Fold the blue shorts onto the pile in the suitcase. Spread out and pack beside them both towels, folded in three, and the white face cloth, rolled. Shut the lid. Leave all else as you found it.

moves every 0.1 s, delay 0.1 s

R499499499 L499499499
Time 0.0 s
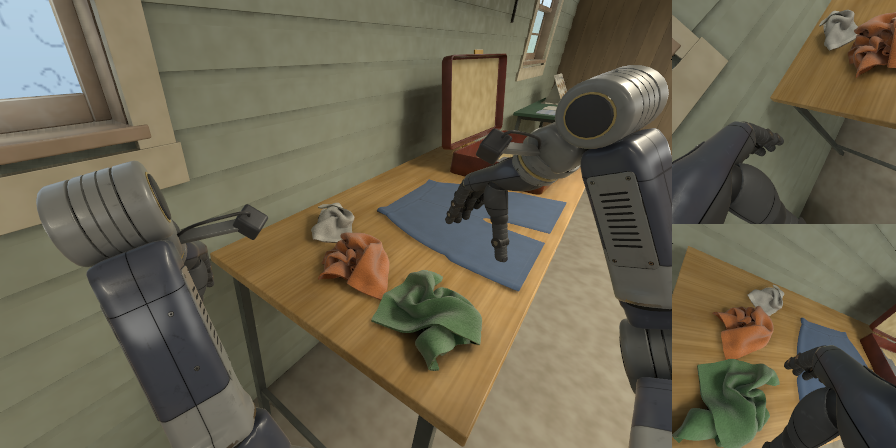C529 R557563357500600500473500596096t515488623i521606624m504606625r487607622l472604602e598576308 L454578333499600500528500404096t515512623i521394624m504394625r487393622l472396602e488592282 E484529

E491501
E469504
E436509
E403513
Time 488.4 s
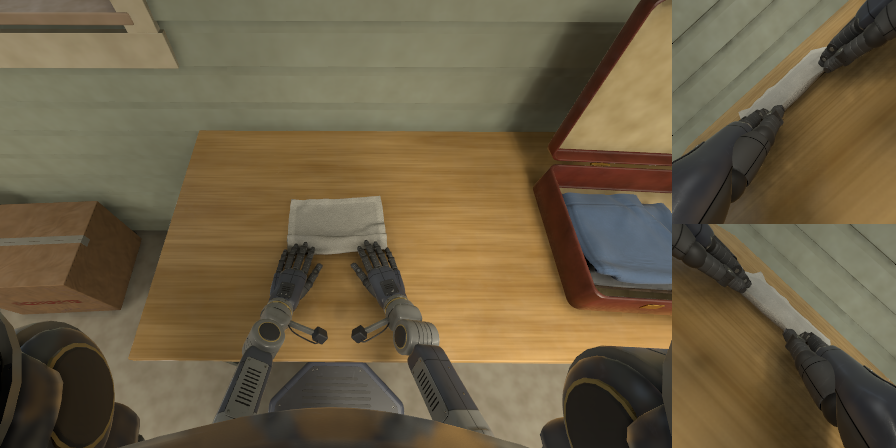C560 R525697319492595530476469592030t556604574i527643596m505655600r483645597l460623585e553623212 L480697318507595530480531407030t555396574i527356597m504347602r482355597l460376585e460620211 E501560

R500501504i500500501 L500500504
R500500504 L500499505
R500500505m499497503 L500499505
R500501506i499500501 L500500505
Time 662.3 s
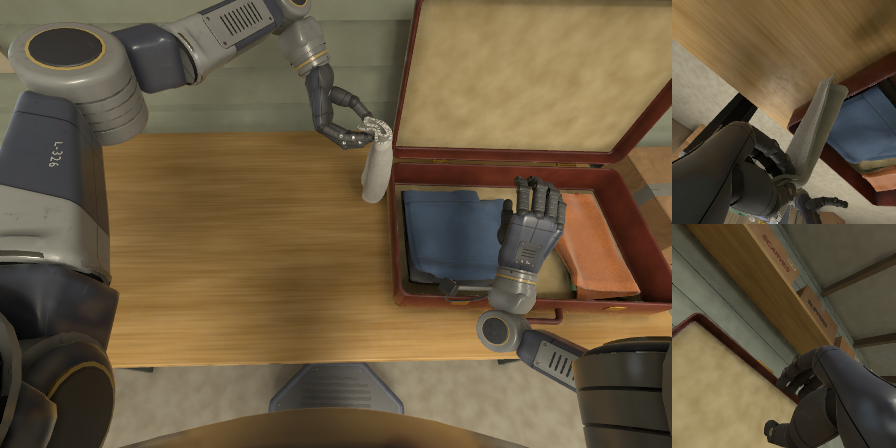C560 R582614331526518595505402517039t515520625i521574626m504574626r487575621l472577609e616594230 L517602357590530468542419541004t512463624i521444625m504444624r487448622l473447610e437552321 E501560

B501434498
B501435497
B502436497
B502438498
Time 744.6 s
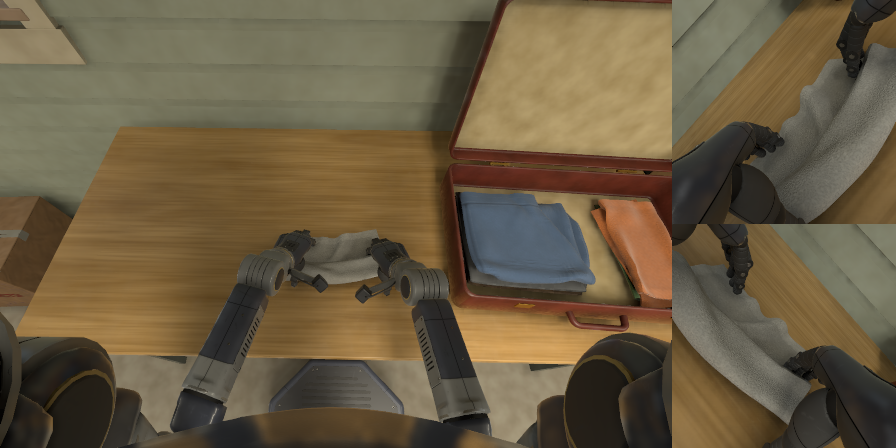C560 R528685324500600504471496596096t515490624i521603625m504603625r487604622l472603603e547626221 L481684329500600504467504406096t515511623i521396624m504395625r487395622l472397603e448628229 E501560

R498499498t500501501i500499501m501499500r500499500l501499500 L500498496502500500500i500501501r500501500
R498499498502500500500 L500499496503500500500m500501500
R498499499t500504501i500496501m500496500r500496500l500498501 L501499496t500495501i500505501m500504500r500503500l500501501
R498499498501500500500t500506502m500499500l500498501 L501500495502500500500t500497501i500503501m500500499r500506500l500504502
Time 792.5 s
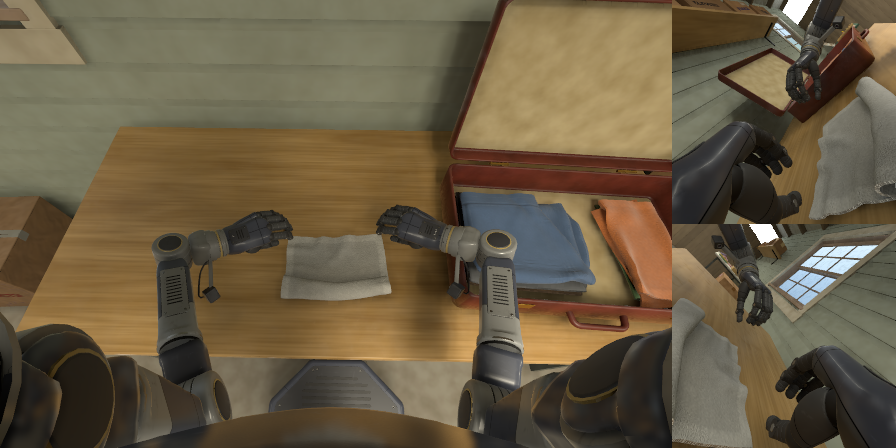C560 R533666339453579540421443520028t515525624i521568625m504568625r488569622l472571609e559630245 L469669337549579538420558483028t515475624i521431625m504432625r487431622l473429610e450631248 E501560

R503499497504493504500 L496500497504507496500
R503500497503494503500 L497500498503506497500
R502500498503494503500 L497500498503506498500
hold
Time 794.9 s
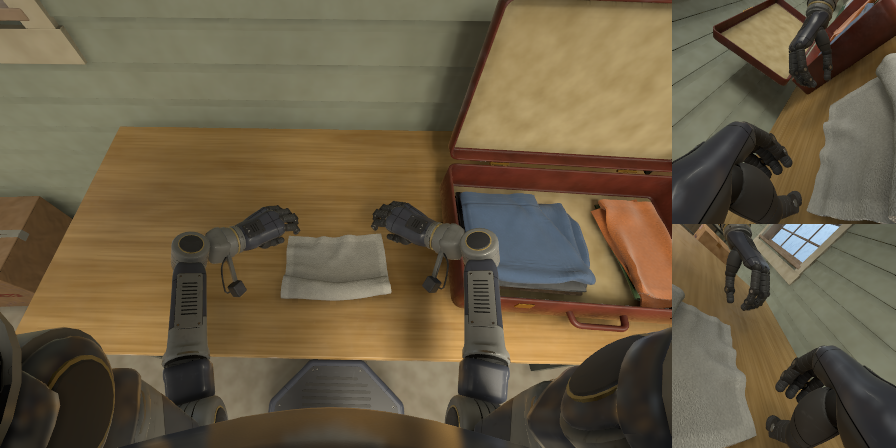C560 R531668343473589537424457549028t515525624i521568625m504568625r488569622l472571609e553630240 L472670341528589536422543455028t515475624i521431625m504432625r487431622l473429610e451630240 E501560

R496502503495510495500 L506501503494489505500
R496503503495511495500 L506502502495489506500
R495503502494511495500 L506502502495489506500
R495503502494510495500 L506501503495490505500
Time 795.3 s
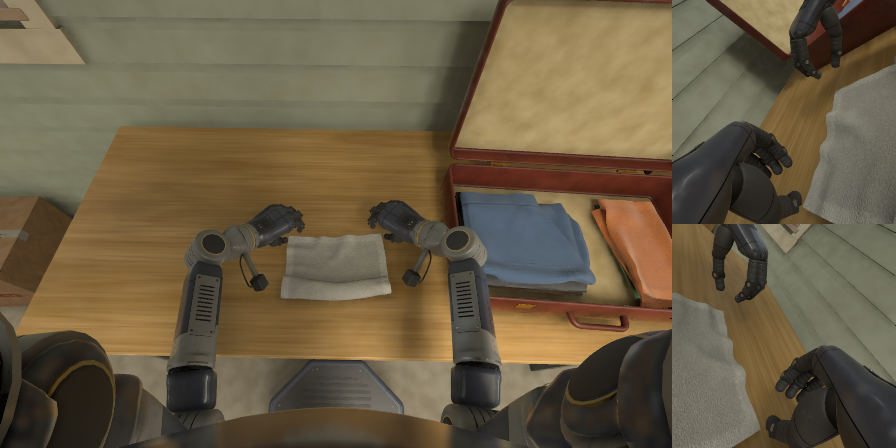C560 R530670344486594532430468564028t515525624i521568625m504568625r488569622l472571609e551630238 L474672342515594531427532439028t515475624i521431625m504432625r487431622l473429610e450630237 E501560

R496502503494510497500 L507502503494490503500
R496503504494511499500 L507502503493489501500
R496504504493511499500 L506502503493489500500
R496504503493510499500 L506502503493490501500
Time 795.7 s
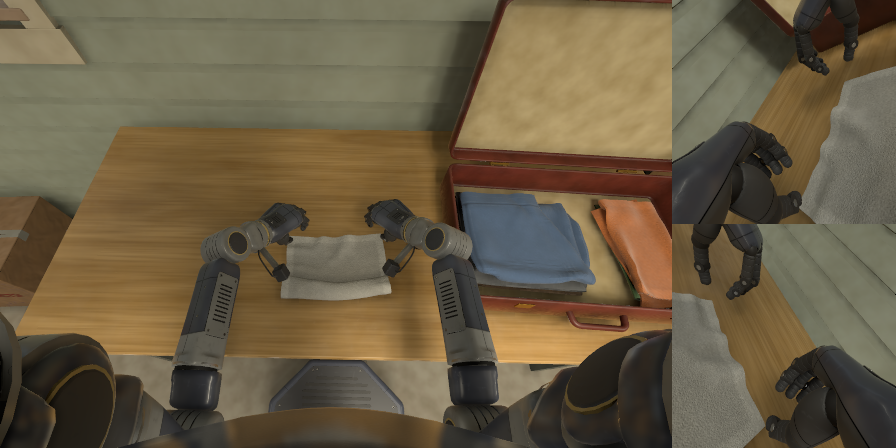C560 R528672346494597522442479578028t515525624i521568625m504568625r488569622l472571609e553630239 L477673344506597522439521424028t515475624i521431625m504432625r487431622l473429610e449630238 E501560

R496504503493510500500 L507504503493490501500
R495505502493510500500 L506504503493490501500
R496505502494510499500 L505504502494491500500
R496506502494509499500 L505505502494491500500
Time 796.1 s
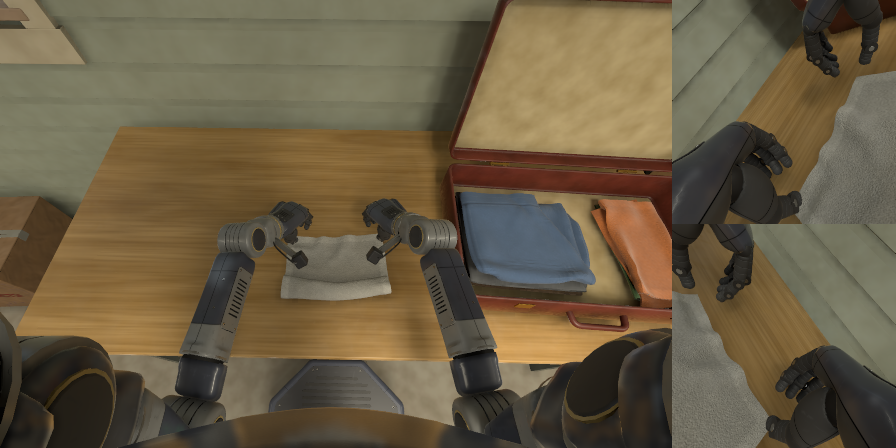C560 R526674347497599514452487587028t515525624i521568625m504568625r488569622l472571609e557631242 L479674345502599514449513415028t515475624i521431625m504432625r487431622l473429610e448630241 E501560

R497507501494508500500 L504506501494491501500
R498507501495508500500 L503506501495492501500
R498508500495507500500 L503506501495493500500
R499507500495507500500 L502507500495494500500
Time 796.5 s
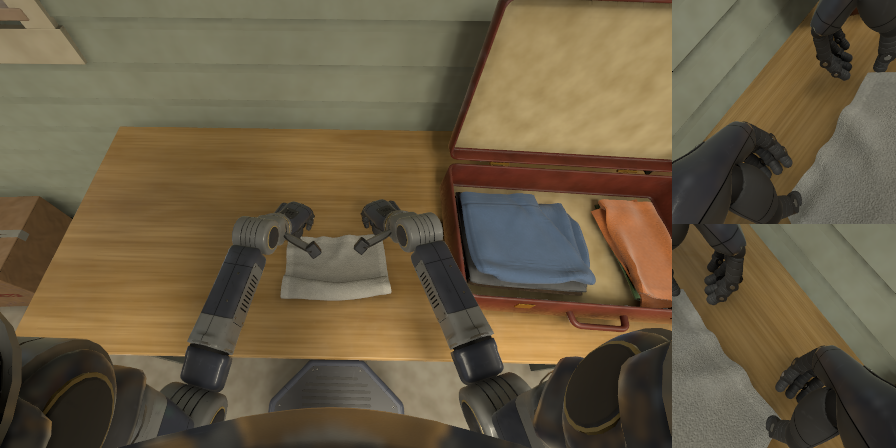C560 R525678348499600505465495594028t515525624i521568625m504568625r488569622l472571609e561630248 L481678346500600504461504408028t515475624i521431625m504432625r487431622l473429610e448631246 E501560

R499508500496506500500 L501508500496495500500
R500509500498504499500 L500509500498496500500
R500513499499502500500 L500512499499497501500
R500514499 L500514498
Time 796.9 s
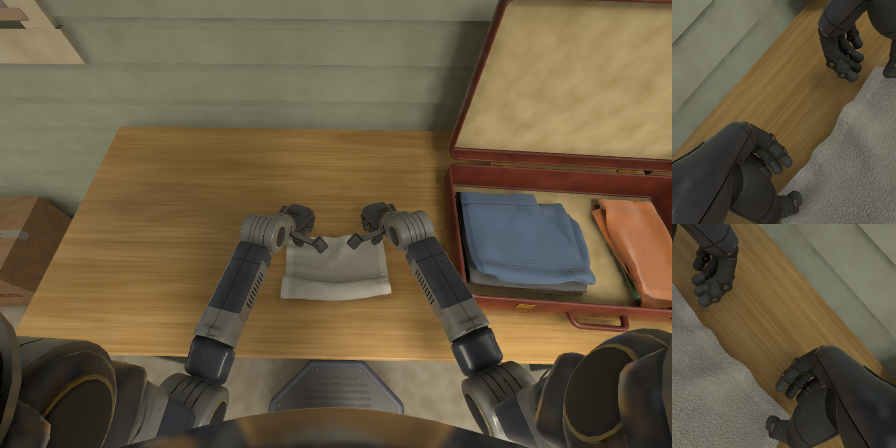C560 R525682348500600500471500596028t515525624i521568625m504568625r488569622l472571609e562630250 L481682346500600500467500406028t515475624i521431625m504432625r487431622l473429610e448631247 E501560

R500509499500500500500 L500509499500500500500
hold
hold
hold
Rt500501500 L500500499
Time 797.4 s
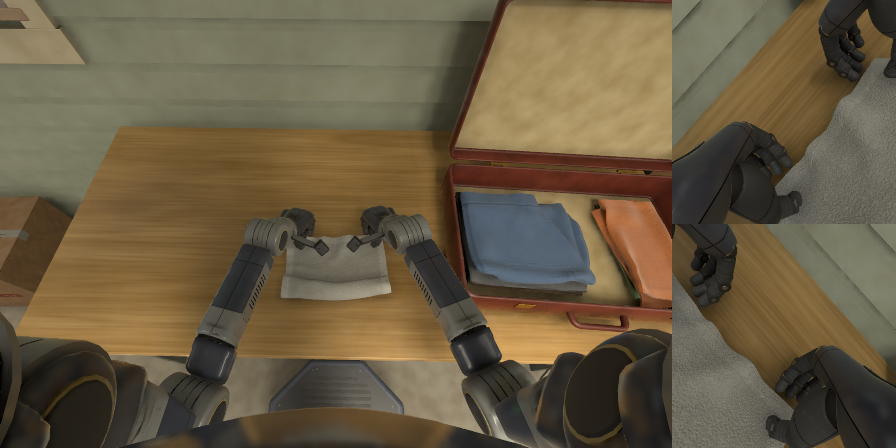C560 R525685348500600500471500596028t515525624i521568625m504568625r488569622l472571609e562630251 L481685346500600500467500405028t515475624i521431625m504432625r487431622l473429610e448631248 E501560

R500500499 L500501499
R500501499 L500502499
L500503499
R500501499t499500500 L500503499
L500503499
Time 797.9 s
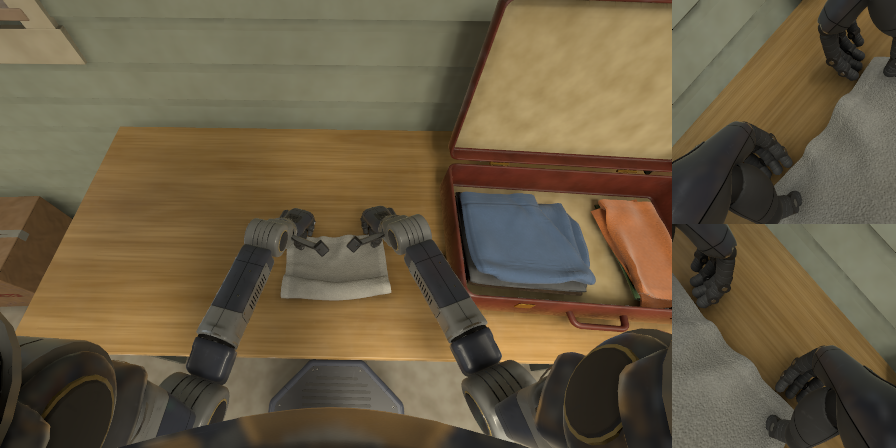C560 R525685348500600500471500596028t515525624i521568625m504568625r488569622l472571609e562630251 L481686346500600500467500405028t515474624i521431625m504432625r487431622l473429610e448631248 E501560

hold
R500502500
Rt500502500i500499500r500495500l500494500 Lt501497500i500501500m500501500r500505500l500506500
R500501498t501507499i500497500m500498500 L500503498t501492498i500504499m500502499
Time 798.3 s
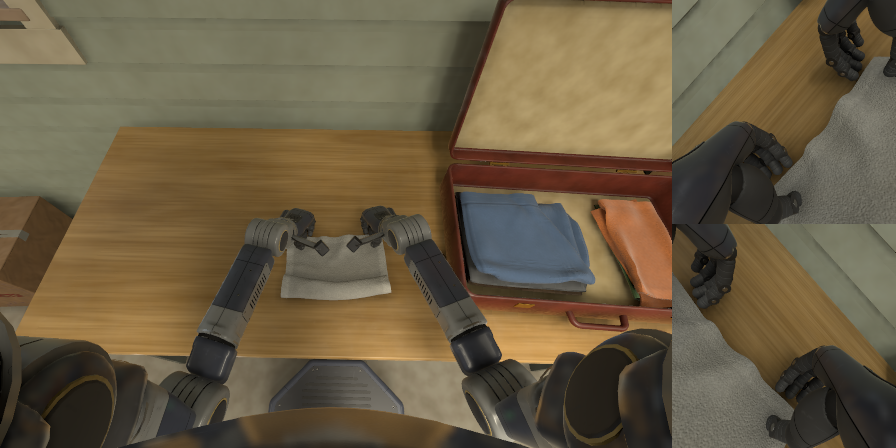C560 R525685348500600500471500596028t515525624i521568625m504568625r488568622l472571609e563630251 L481686346500600500467500405028t515475624i521431625m504432625r487431622l473429610e448631248 E501560

Rt500501500i500499500m501500500l500495500 L500503497t501486497i500507499m500503499
R500501498t501506499i500497500m500498500r500497500l500497500 L500503497t501486496m500503499r500502500
R500501498t501510497i500495498m500497499 L500502498i500504499m500503500r500502500l500501500
R500502497t501513497i500493498m500496499 L500501498t501495499i500503499m500503500r500503500l500502500
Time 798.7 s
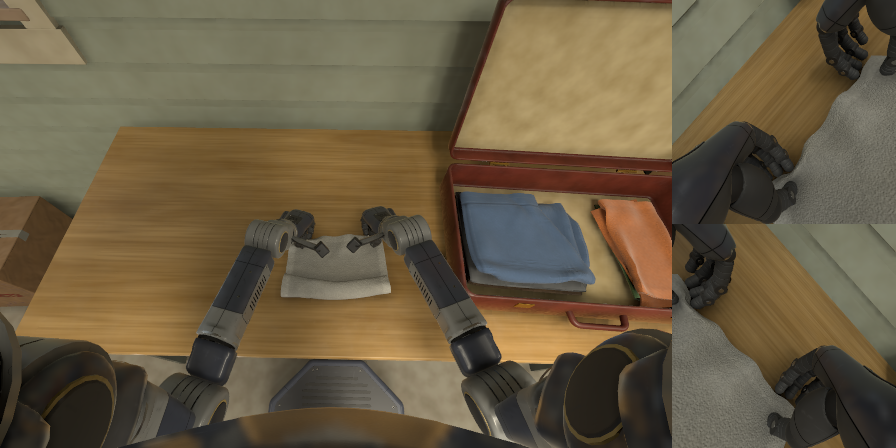C560 R525685347500600500471500596022t515529624i521565625m504567625r488563622l472565609e562630251 L481686345500600500467499405011t515462621i521438624m504435624r487436622l473434610e448631248 E501560

R500501497t501511497m500496499r500499500l500499500 L500501497l500503500
R500500497r500499500 L500501497t501498500i500502500m500502500
R500501497i500498500m500498500r500498500l500498500 L500502497t501498500i500502500m500502500r500502500l500502500
Rt500502500r500498500 L500502497t500498500i499503500m500502500
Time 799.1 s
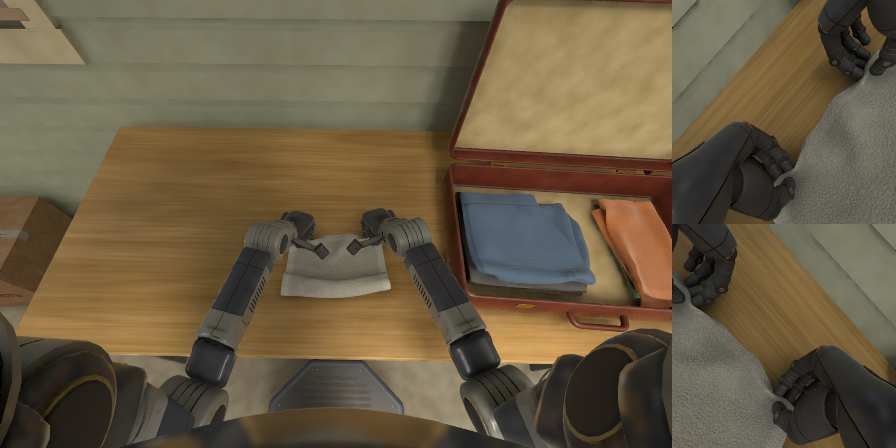C560 R525686346500600500471500596005t516541621i521560624m504562624r488561622l472563609e561630249 L481686344500600500467500405005t516459621i521440624m504438624r487439622l473437610e448631247 E501560

R500501498t500502500i499497500m500498500r500498500l501498500 L500502496t500497500m500502500r500502500l500502500
R500501497t500503500r500498500l501498500 L500503496i500504499m500502499r500502500l500502500
R500502497i500496499m500498499r500498500l500498500 L499503496t501497500m500503500r500502500l500502500
R500502497t501504499i500495499m500498500r500498500l500498500 L499503495t501497499i500505499r500502500l500502500
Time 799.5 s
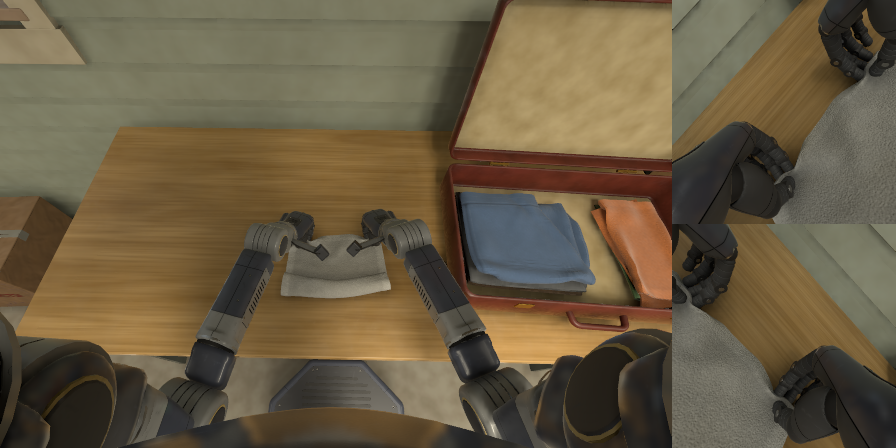C560 R525686346500600500471500596003t515542621i520559624m504561624r488559622l473561609e561630248 L481686344500600501467501405003t515457621i521440624m504439624r487442622l472440610e448631246 E501560

R500502496m500498500r500498500l500498500 Lt501497499
R500503496m500498500 L500503496t501496499i500506499m500503499r500502500l500502500
Rt501504499i500494499m500498500l500499500 L500504496
Rr500499500l500499500 L500504496i500506498
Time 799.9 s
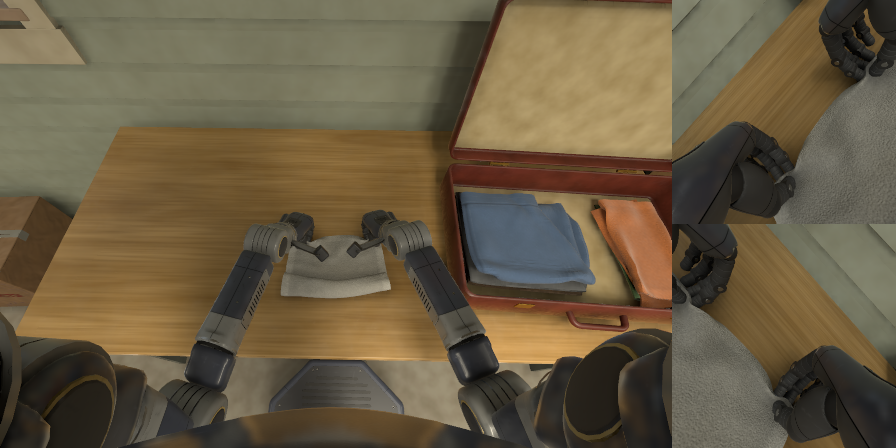C560 R525686345500600501471499596002t516542621i521559625m504559624r488557622l473559609e560630247 L481686344500600501468501405002t516457621i521440625m504441625r487444622l472442610e448631245 E501560

Rt501505498m500498499l500499500 Lt500495498m501503499r500501500l500501500
R500503497t501506498i500494498m500497499r500498500l500498500
hold
Lm500503499
R500502498
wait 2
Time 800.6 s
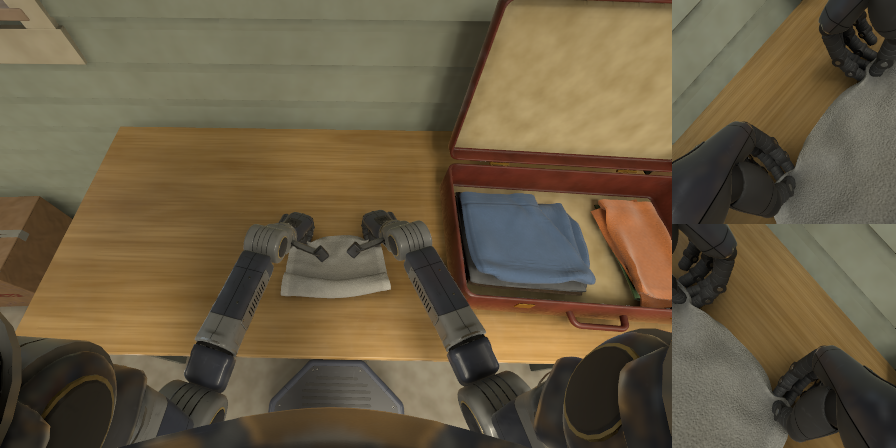C560 R525686345500600501471499596001t516542622i521558625m504558624r488554622l472556609e560630247 L481686343500600501468501405001t516457621i521440625m504441625r487445622l472443610e448631245 E501560

R500501498 L500502497
R500500499 L499501498
R500499500 L499499500
R500498501 L499498501499500500500
R501497502 L499497502
R501496503 L499496503
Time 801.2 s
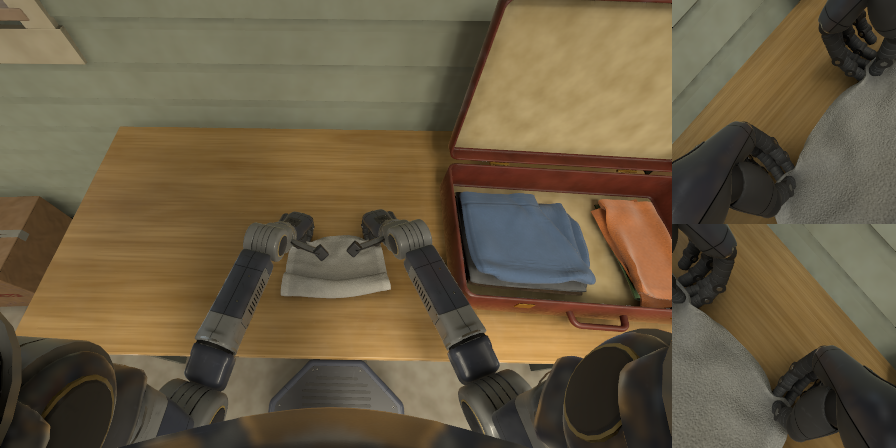C560 R525685346500600500471500596001t516542622i521558625m504558624r488554622l472556609e561630248 L481686344500600499467499405001t516457621i521440625m504441625r487445622l472443610e448631246 E501560

R500496503499499500500 L500496504
R500497503i499494498 L500497504
R500498504 L500498505
R500499505 L500498506
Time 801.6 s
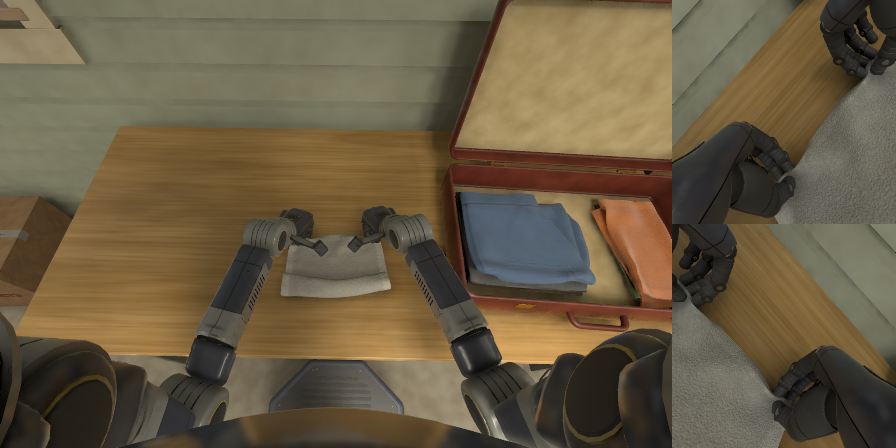C560 R525684347500600499470501595001t516542622i521558625m504558624r488554622l472556609e562630250 L481685345500600499467499405001t516457621i521440625m504441625r487445622l472443610e448631247 E501560

R500499507 L500499507
R500499509 L500499509
R501499510 L500499511
R501500511 L500499512
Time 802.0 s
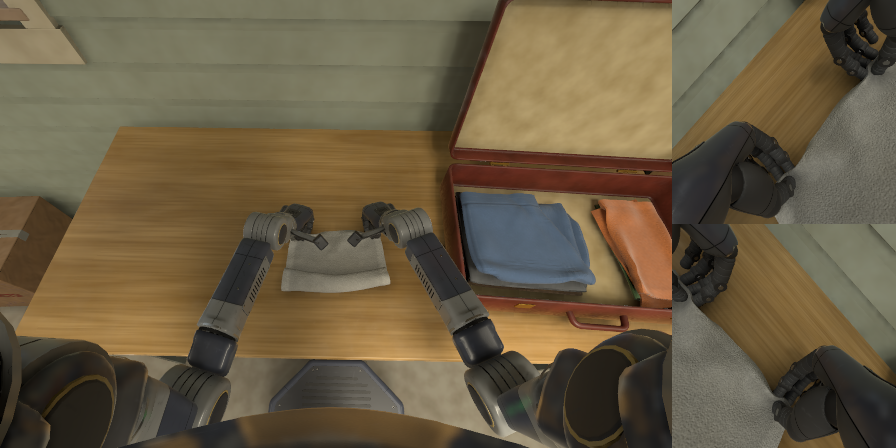C560 R525684351500600499470501595001t516542622i521558625m504558624r488554622l472556609e565629256 L481684349500600499467499405001t516457621i521441625m504442625r487445622l472443610e448630252 E501560

R501499512 L500499512
R500499512 L500499513
R500499513 L500499513
R500499513 L500499513
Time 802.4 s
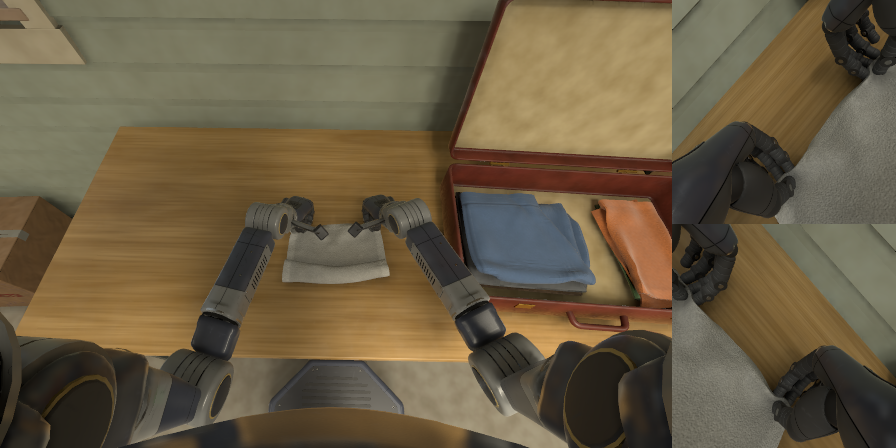C560 R526684356500600499470501595001t516542622i521558625m504558624r488554622l472556609e567628261 L481684355500600499467499405001t516457621i521441625m504442625r487445622l472443610e449630257 E501560

R500499512 L500499513
R500499510 L500499512
R500498509 L500498510
R500497507501500500500 L500498507
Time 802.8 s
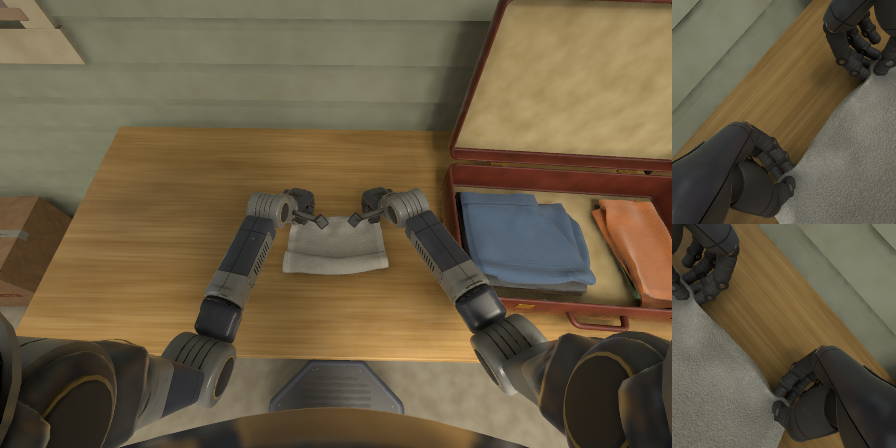C560 R526684361500600499470501595001t516542622i521558625m504558624r488554622l472556609e568626267 L481684360500600499467499405001t516457621i521441625m504442625r487445622l472443610e449629262 E501560

R500497505 L500496506
R500495505 L500495506
R500493504 L500494505
R500493502 L500493503
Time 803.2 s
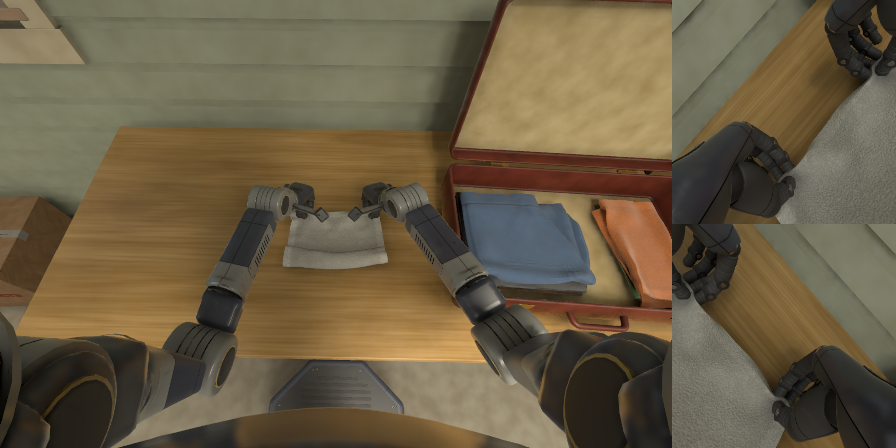C560 R526683364500600499470500595001t516542622i521558625m504558624r488554622l472556609e568625270 L481683364500600499467499405001t516457621i521441625m504442625r487445622l472443610e449628266 E501560

R500492499501500500500 L500492499501500500500
R500491496503500499500 L500491496503500500500
R500491493504500499500 L499490493503500500500
R500489491504500500500 L499489491503500500500
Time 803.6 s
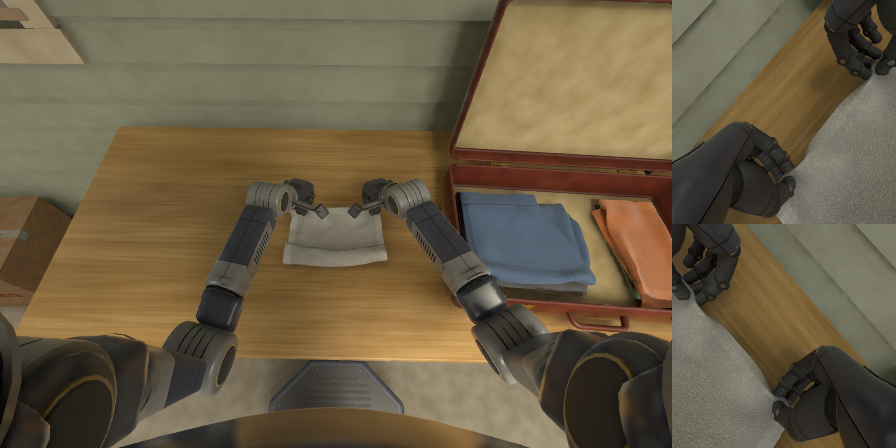C560 R526679365500600501470499595001t516542622i521558625m504558624r488554622l472556609e568625269 L481680364500600501467501405001t516457621i521440625m504441625r487445622l472443610e449628265 E501560

R500489489503500500500 L499489490504500500500
R500489489503500500500 L500490489504500500500
R500491489503500500500 L500491489503500500500
R500492488503500500500 L500491489503500500500
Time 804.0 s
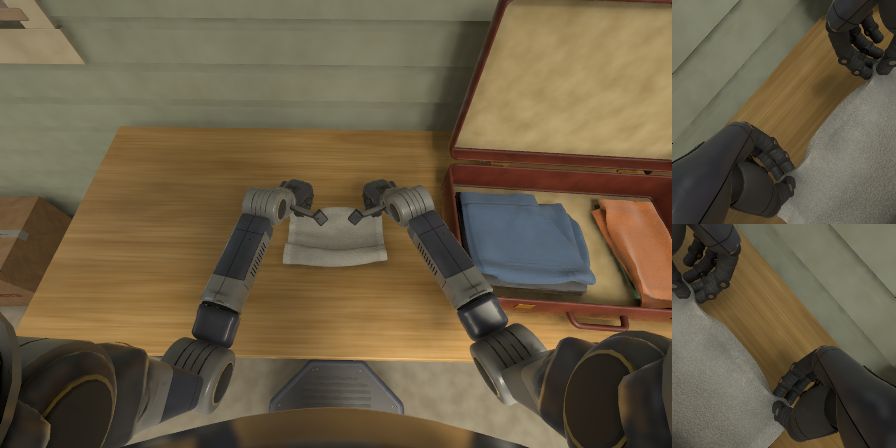C560 R526675361500600507470494595001t516542622i521558625m504558624r488554622l472556609e567627262 L481675361500600507468506406001t516457621i521440625m504441625r487445622l472443610e449630259 E501560

R500493488504500500500 L500493489504500500500
R500494489505500500500 L500495489504500500500
R499494490505500500500i500493498 L500495489505500500500
R499495490505500500500 L499495490505501500500
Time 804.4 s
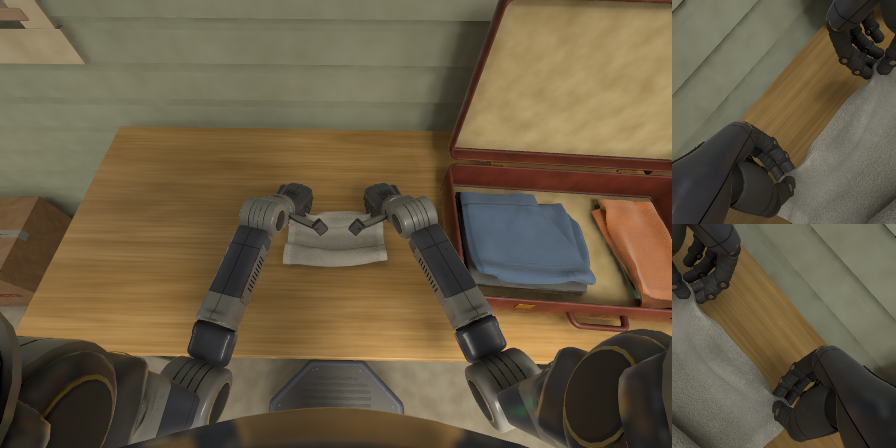C560 R526672357500599513471488595001t516542622i521558625m504558624r488554622l472556609e564629254 L481672357500599512468511406001t516457621i521440625m504441625r487445622l472443610e448630252 E501560

R500496489504500500500 L500495490505501500500
R500496489504500499500 L499496490505500500500
R500496490504500499500t500507498r500499500 L500496490504500500500
R500496490505500500500 L500496490504500500500
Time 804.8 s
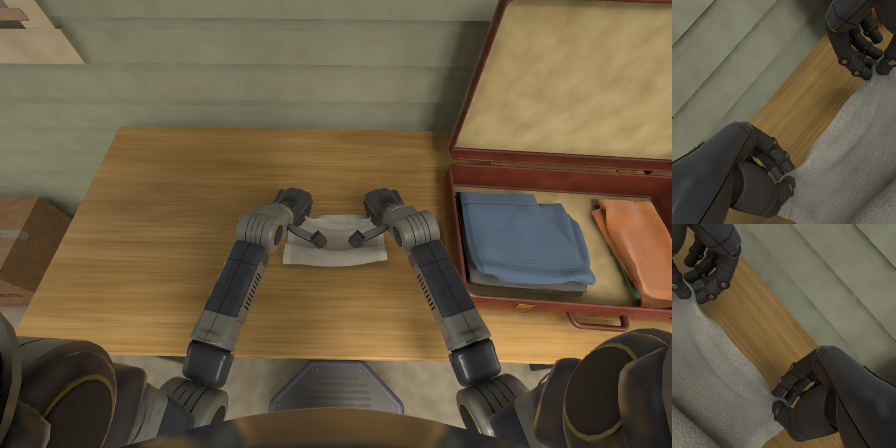C560 R525670353501598520470482594001t516542622i521558625m504558624r488554622l472556609e559630245 L481670353500598520467519407001t516457621i521440625m504441625r487445622l472443610e448631245 E501560

R500497490504500500500m500498500l500499500 L500497490504500500500
R500497491504500500500 L500498491504500500500
R500498491503500500500m500497499 L500498492503500500500
R500498491503500500500i499492498 L500498492503500500500
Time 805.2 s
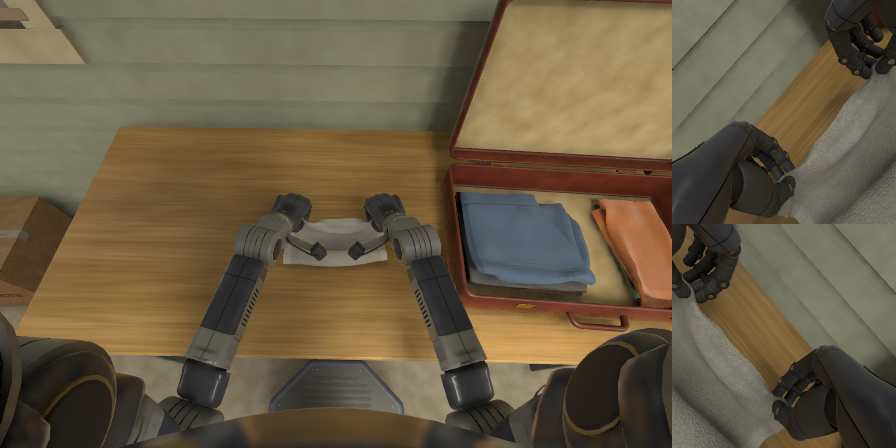C560 R525668349501597526470475592000t516543622i521558625m504557625r488553622l472555609e553630237 L481669349500597525467524409001t516457621i521440625m504441625r487445622l472443610e447630239 E501560

R500498493503500500500r500499500 L500499492503500500500
R500499493502500500500i499492497 L500499493503500500500
Rt501508497m500497499l500499500
R500500498501500500500e495499497
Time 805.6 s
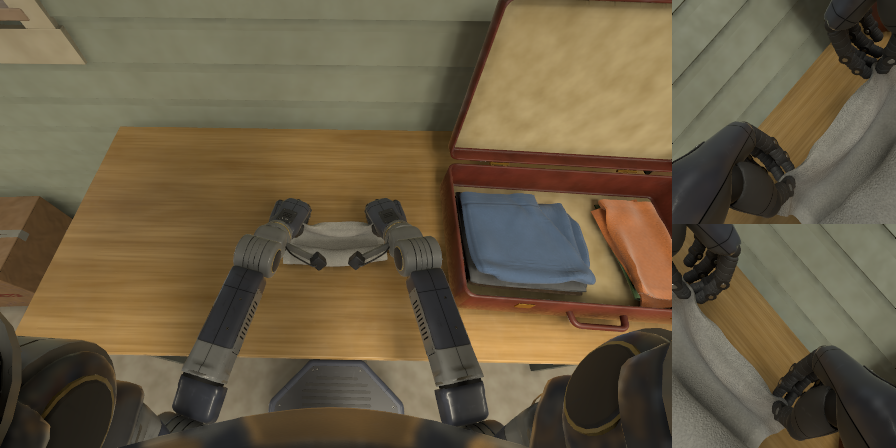C560 R525668347501596530470472591000t516542622i521558626m504557625r488553622l472555609e549629232 L481668346500595530467528410001t516457621i521440625m504441625r487445622l472443610e447630234 E501560

hold
hold
R500499499
hold
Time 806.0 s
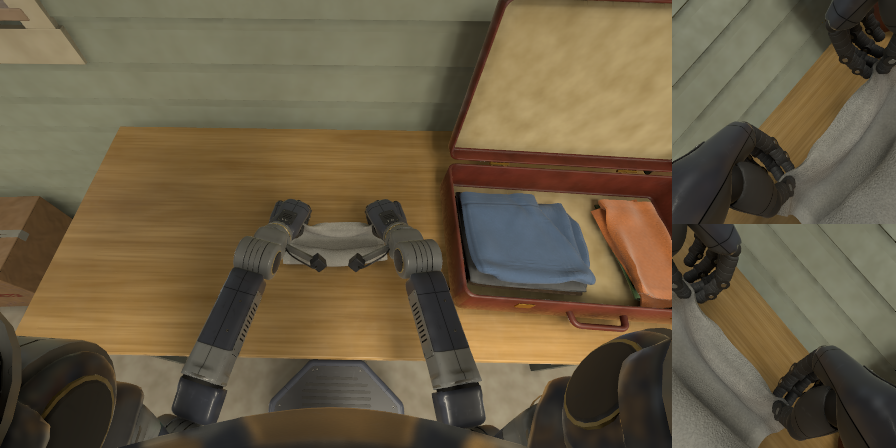C560 R526668346501595530470471591000t516542622i521558625m504557625r488552622l472554609e548629231 L481668346500595530467528410001t516457621i521440625m504441625r487445622l472443610e447629234 E501560

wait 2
R500500497501500500500 L499499497501500500500
R500500495502500500500 L499500494502500500500
R500499493503500500500 L499500492503500500500
R500499493504500500500 L500500492504500500500
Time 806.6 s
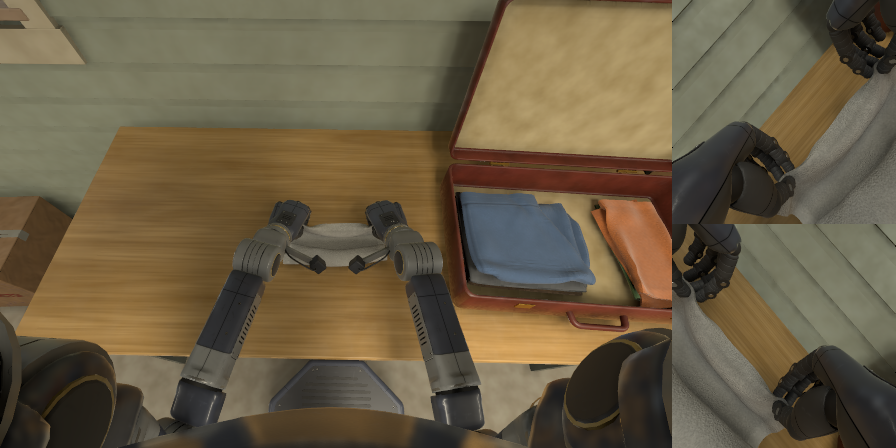C560 R526668345501595532470469590000t516542622i521558625m504557625r488552622l472554609e545628228 L481669345500595532467530411001t516457621i521440625m504441625r487445622l472443610e447629231 E501560

R500500492504500500500 L500500492504500500500
R501501492504500500500 L500500491504500500500
R500501491504500500500 L499501490505500500500
R500501490505500500500 L499501490505500500500
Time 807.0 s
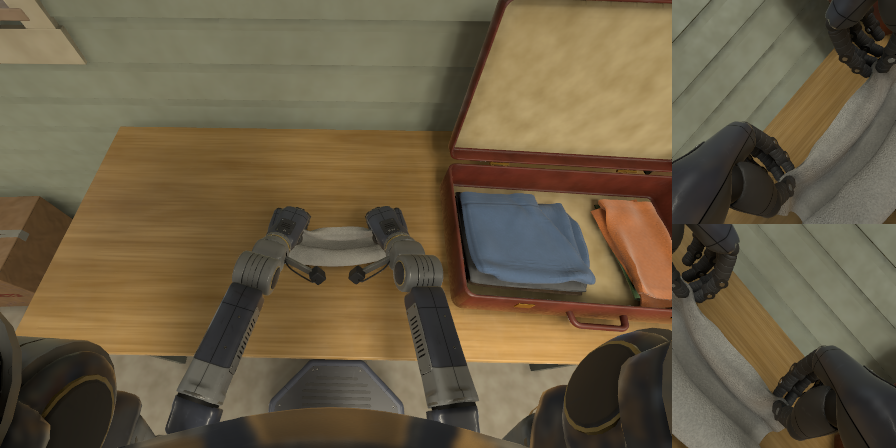C560 R526668343501593537470465589000t516543622i521558625m504557625r488552622l472554609e543627224 L481669342500593537467535412001t516457621i521440625m504441625r487445622l472443610e447628227 E501560

R500501490505500500500 L499501489505500500500
R501501490505500500500 L500501488505500500500
R501502489506500500500 L500502488506500500500
R501503488506500500500 L499503488506500500500
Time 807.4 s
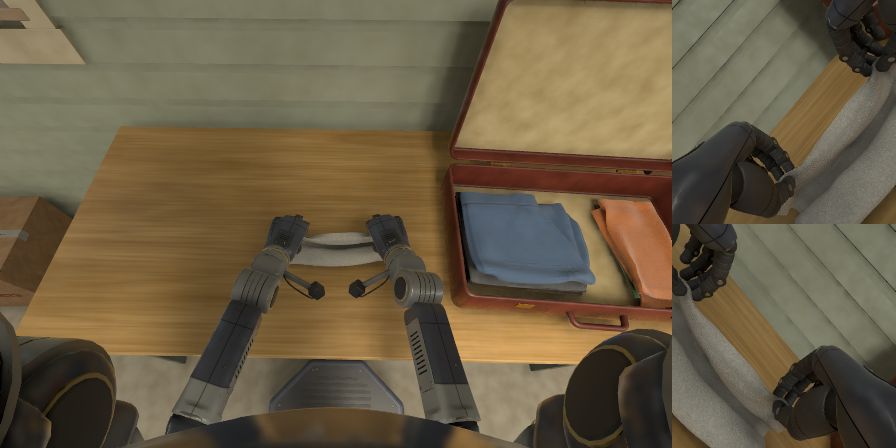C560 R526668339501589545470457585000t516543622i521558625m504557625r488552622l472554609e543624217 L480669338501589545467542416001t516457621i521440625m504441625r487445622l472443610e447625219 E501560

R500504488506500500500 L499504487506500500500
R501504488506500500500 L499504487506500500500
R501505488506500500500 L499505487506500500500
R501506489506500500500 L499506487506500500500
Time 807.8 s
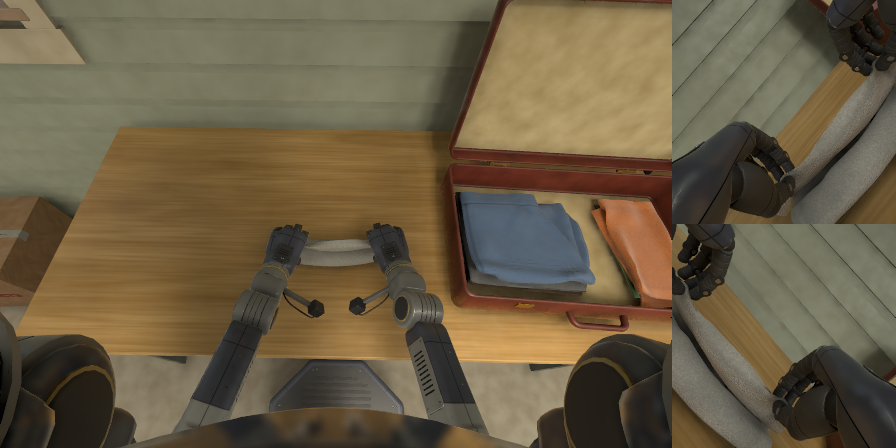C560 R526670335501585552470451582000t516543622i521558625m504557625r488552622l472554609e546623212 L480670333501586552467549419001t516457621i521440625m504441625r487445622l472443610e449623214 E501560

R501506489506500499500 L499506488506500500500
R501506490506500499500 L499506489506500500500i499507498
R501506491505500500500 L500506490505500500500
R501505492503500500500 L500505491503500500500
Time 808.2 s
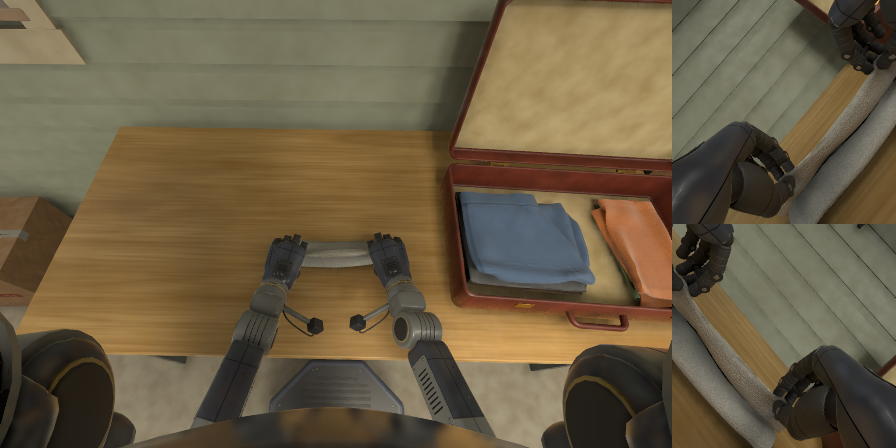C560 R526672330501580560470443577000t516543622i521558625m504557625r488552622l472554609e553622209 L479673329501581559467556424001t516457621i521440625m504441625r487445622l472443610e453620209 E501560

R501505493502500500500 L499506492502500500500
R500505493502500500500 L499506493502500500500
R500505494502500500500 L499505494502500500500
R500505495502500500500e506500500 L499504494502500500500
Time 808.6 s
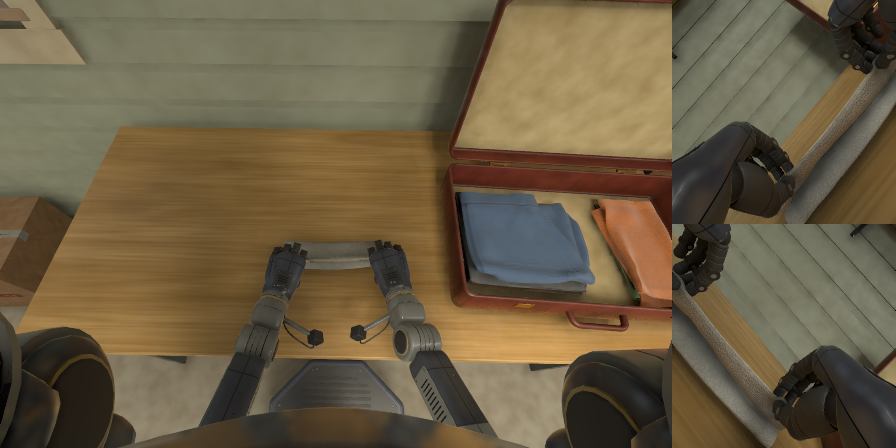C560 R526674327501578563470440574000t516543622i521559625m504557625r488552622l472554609e556621208 L479675325501578563467559427001t516457621i521440625m504441625r487445622l472443610e455618207 E501560

R500505495502500500500e506500500 L499505494502500500500
R500504496e504500500 L499505495
R500504497501501500500e502500500 L499504496501500500500
R500504497i500491497e502500501 L499504497501500500500
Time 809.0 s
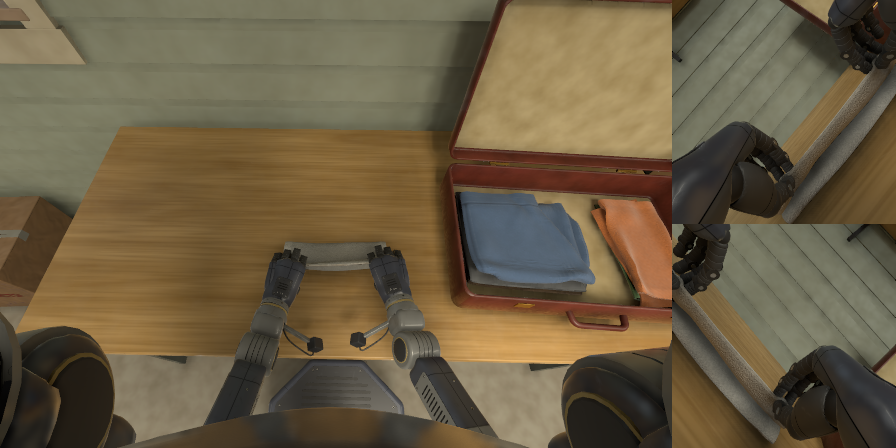C560 R526676326501576565470438573000t516543622i521559625m504557625r488552622l472554609e558621208 L479677323501576565467561428001t516457621i521440625m504441625r487445622l472443610e456618206 E501560

R500503497501500500500e502500501 L499504497501500500500
R501502498502500500500e501500500 L500503498501500500500
hold
hold
